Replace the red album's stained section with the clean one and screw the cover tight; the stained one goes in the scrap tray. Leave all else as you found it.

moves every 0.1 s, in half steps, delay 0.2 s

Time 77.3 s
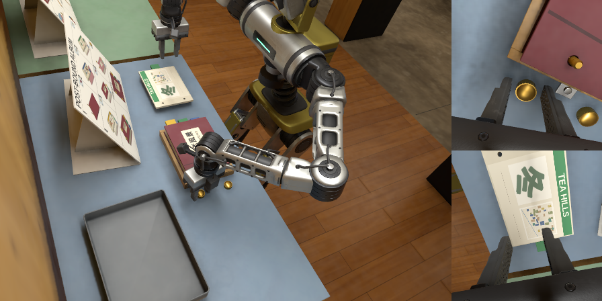C549 R480695513500600500410500456039e480641586 L516727396500600500578500563038e582659370

L497442499
L500430500
L500436500
L500452500
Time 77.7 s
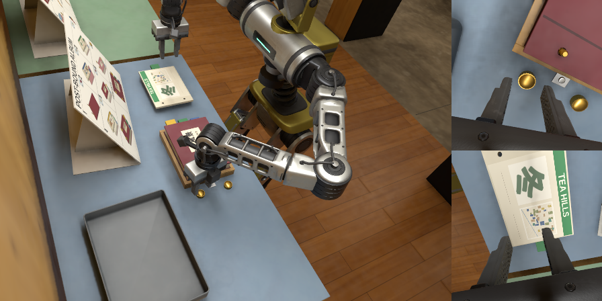C549 R480695513500600500410500456039e480641585 L516715396500600500578500563038e583656370

L500476500
hold
L500500500
hold
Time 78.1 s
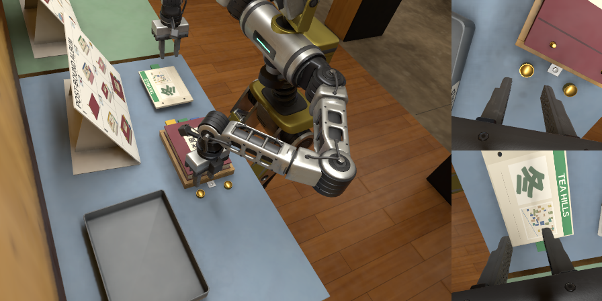C549 R480695513500600500410500456039e480641585 L516709396500600500578500563038e583653370

L500500500500508500500
L500500500500546500500
L500500500500588500500e502496499
L500500500500606500500
L500500500500610500500
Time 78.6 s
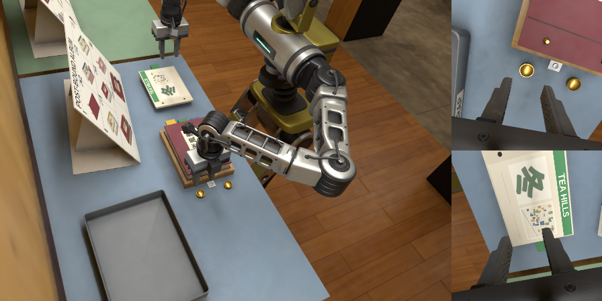C549 R480695513500600500410500456039e480641585 L516709396500600500594500534038e583653370

L500502500500610500500e499496498
L500500500500610500500
L500500500500612500500
L500500500500612500500
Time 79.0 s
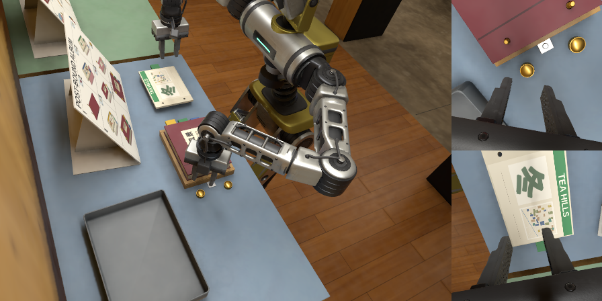C549 R480695513500600500410500456039e480641586 L516709396500600500588500453038e583653370

L500500500500610500500
L499500503500604500500e497496499
L495500512500572500500
L488498523500538500500
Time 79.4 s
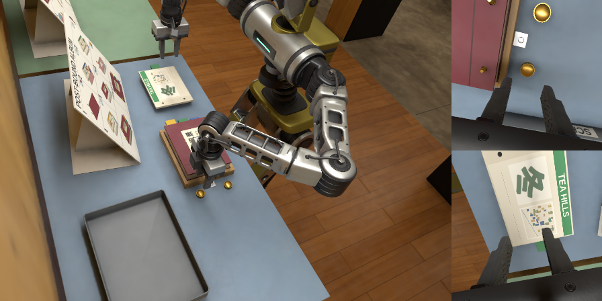C549 R480695513500600500410500456039e480641586 L516709396500600500526500404038e583653370

L480498539500528500500
L475498553500532500500
L473498559500536500500
L472498560500538500500
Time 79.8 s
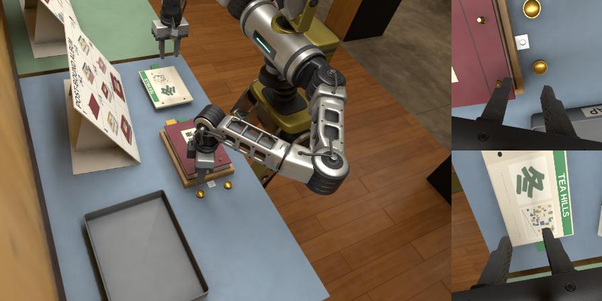C549 R480695513500600500410500456039e480641586 L512709404500600500499500400038e576653371

L472500560500538500500
L470500561500538500500e442494519
L470498561500538500500
L472498560500538500500
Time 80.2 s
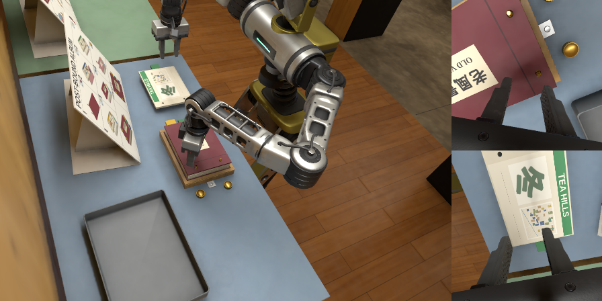C549 R480695513500600500410500456039e480641585 L506709417500600500470500405038e564653375

L473498561500540500500
L472498560500540500500
L472498560501538502500
L472498560501538502500
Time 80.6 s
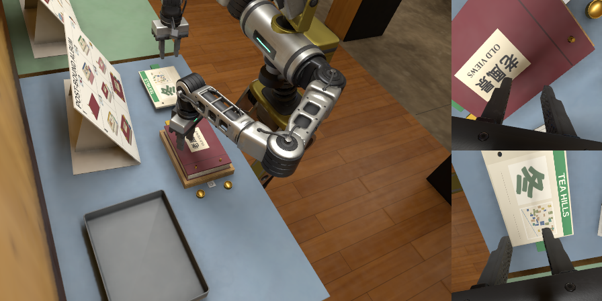C549 R480695513500600500410500456039e480641585 L499708431501600500443500418038e552653382

L470498561500538500500
L470498561500538500500
L473498559500536500500e456496541
L475498553501534502500e460492543
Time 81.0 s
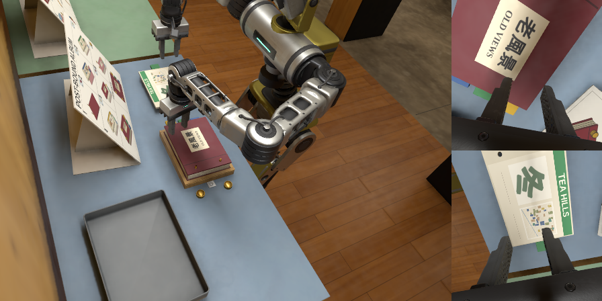C549 R480695513500600500410500456039e480641585 L493708444500600500422500438038e541653390

L481498543501528502500
L487500530500520500500
L493500516
hold
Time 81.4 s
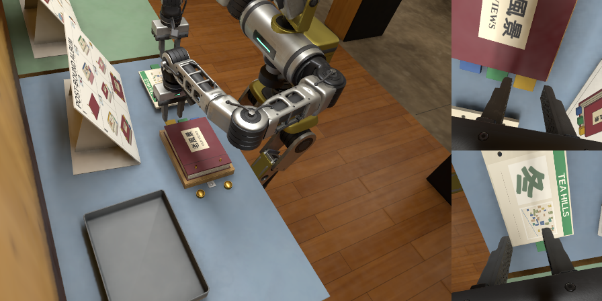C549 R480695513500600500410500456039e480641585 L489707453500600500410500456038e534652398

hold
hold
L500512500
L500526500
L501532497
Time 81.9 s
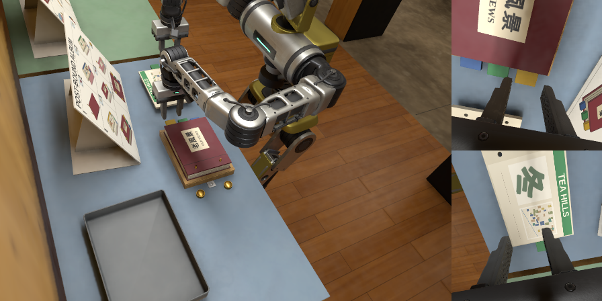C549 R480695513500600500410500456039e480641586 L488707454500600500410500456038e534653398

L501532497
L500530500
L500524500
L500512500
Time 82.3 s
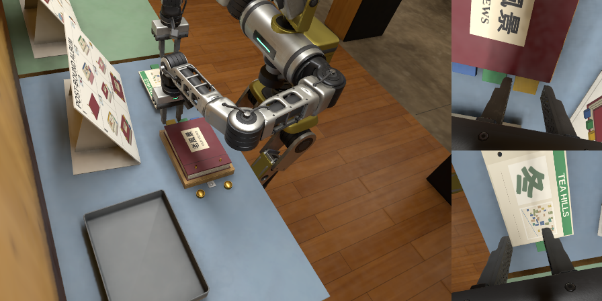C549 R480695513500600500410500456039e480641586 L489714454500600500410500456038e534656398

L500504500
hold
L500500500500502500462
hold
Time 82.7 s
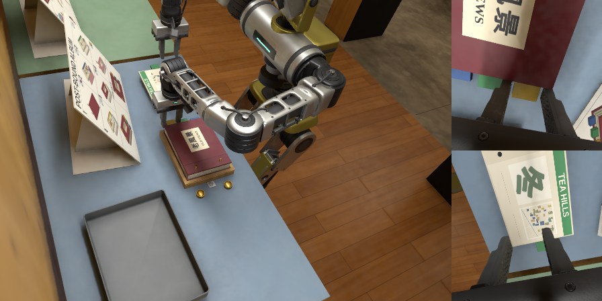C549 R480695513500600500410500456039e480641586 L488717454500600500410500456038e534657398

hold
hold
L500494500
L500486500
L500476500500500500500
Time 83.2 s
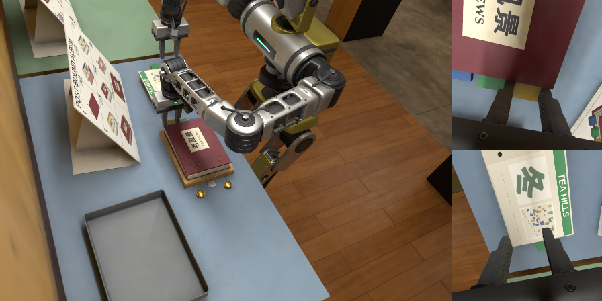C549 R480695513500600500410500456039e480641586 L488717454500600500410500457031e534657398

L500470500
L502468499
L500472500
L500480500
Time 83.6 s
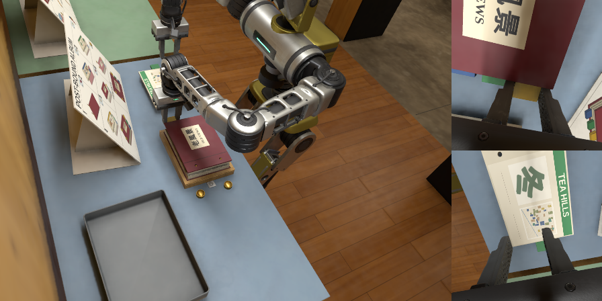C549 R480695513500600500410500456039e480641586 L488712454499600501410500457031e534655398

L500492500498500497500
hold
hold
L502498499497500499500
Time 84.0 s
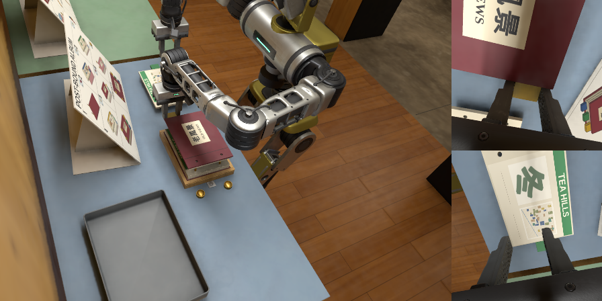C549 R480695513500600500410500456039e480641586 L488709454500600501410500457031e534654398

hold
hold
hold
L510498481
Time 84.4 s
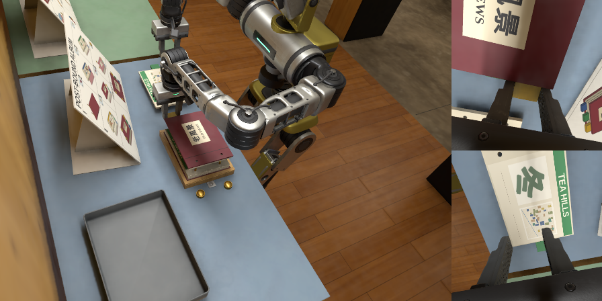C549 R480695513500600500410500456039e480641586 L488709454500600500410500457031e534653398

L523496459e527494466
L537494435e548492447
L545494422e562492440
L550494414e571496439
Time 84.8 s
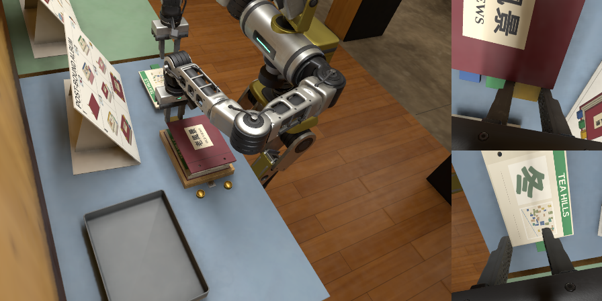C549 R480695513500600500410500456039e480641586 L494708444499600500410499457031e540653391

L551494412e579498441
L551494412e580494450
L549496412498498497500e581496457
L549500412e586502461
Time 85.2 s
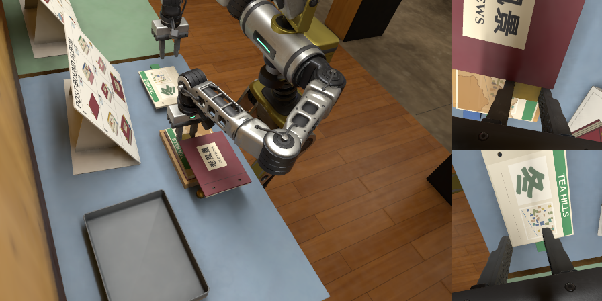C549 R480695513500600500410500456039e480641586 L504707427499600500410499457031e558652378

L549502412e587502467
L551502412e587498476
L549504412e586498481
L549506412e583500488
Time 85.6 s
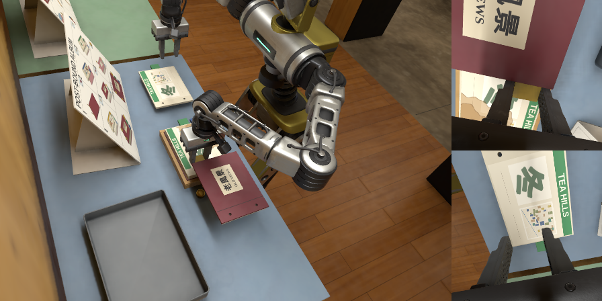C549 R480695513500600500410500456039e480641586 L515708407500600500410500456031e577652371

L547510416
L537530435
L523554459
L510566481
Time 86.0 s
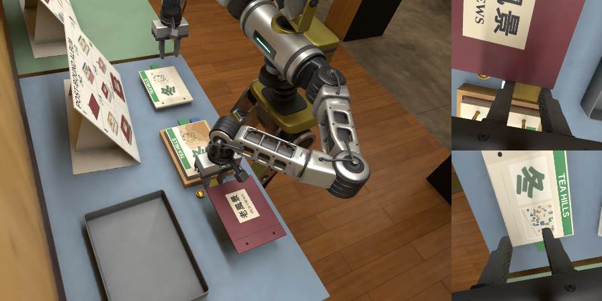C549 R480695513500600500410500456039e480641586 L525713389500600500410500456031e593654369

L503566494
L500552500
L500534500
L500516500
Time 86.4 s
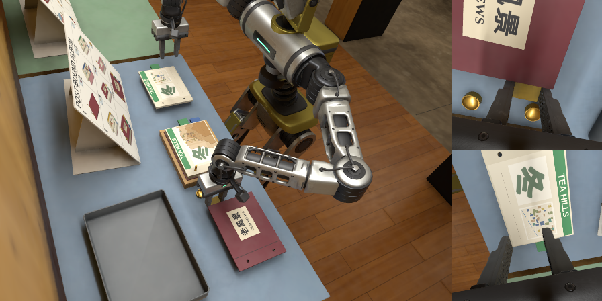C549 R480695513500600500410500456039e480641586 L526726388500600500410500456031e594658370

L502504499500500500510
L501498502500500500509
L501500502
hold
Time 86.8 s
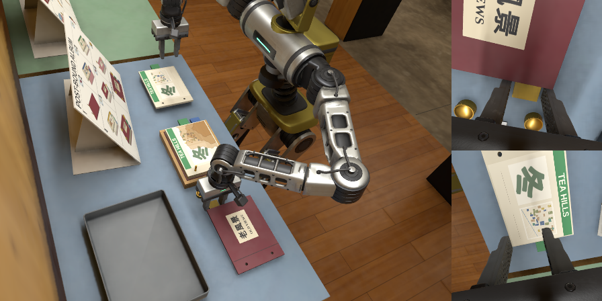C549 R480695513500600500410500456039e480641586 L526727388500600500410500456040e594659370

hold
hold
L500480500
L500458500
L499436498
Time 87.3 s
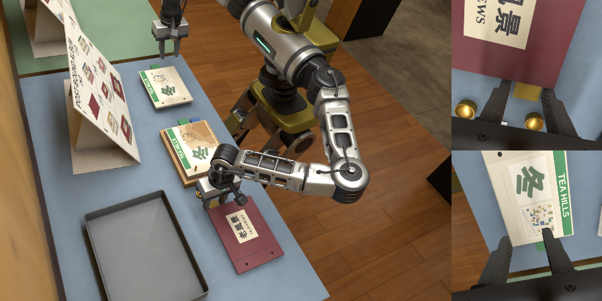C549 R480695513500600500410500456039e480641586 L526726388500600500410500456040e594658370

L499422503e503472498
L495420516e492470498
L486430533
L474458560
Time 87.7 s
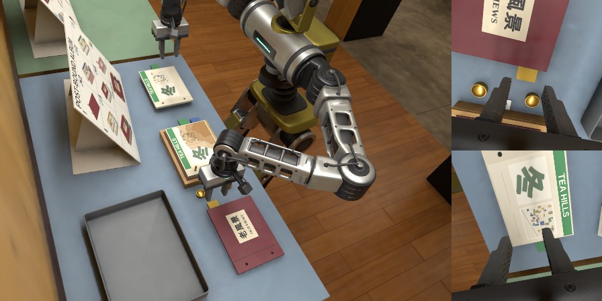C549 R480695513500600500410500456039e480641585 L525708390500600500410500456040e595653369

L467486585
L463502597
L461506598
L463506597e412498520
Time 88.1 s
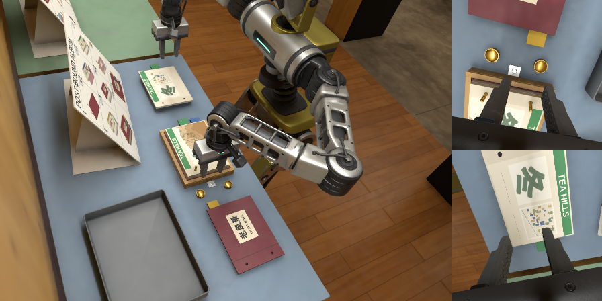C549 R480695513500600500410500456039e480641585 L519705406500600499410500456040e581652370

Re501496502 L463504597e412494527
L463504597e411496534
L463506597e412502540
L463504597e413504549
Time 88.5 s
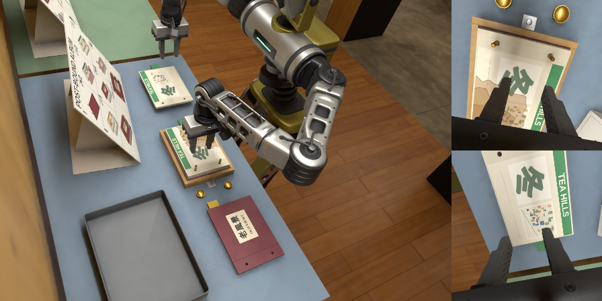C549 R480696513500600500410500456039e480640585 L511706427500600499410500456040e561651376

L463504597e417502556
L463506594e423504559
L466504586e433502561
L474502568e451502548
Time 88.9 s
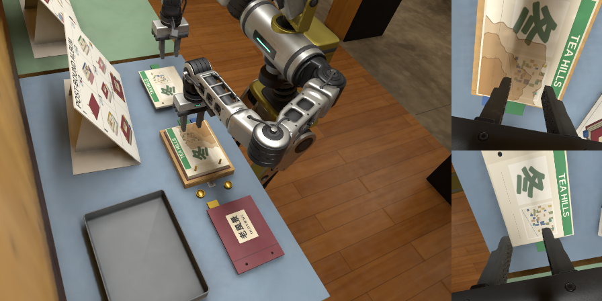C549 R480695513500600500410500456039e480640585 L501707450501600499410500456040e543652389

L483502547501502502500e470502533
L492502523e487502517
Le496502505
hold
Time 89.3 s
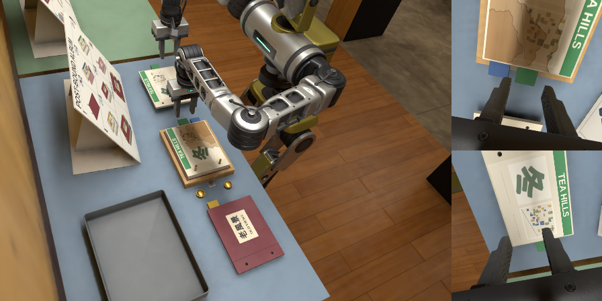C549 R480695513500600500410500456039e480641585 L498708459500600500410500457040e535652397

hold
hold
hold
L500514500
L500530500
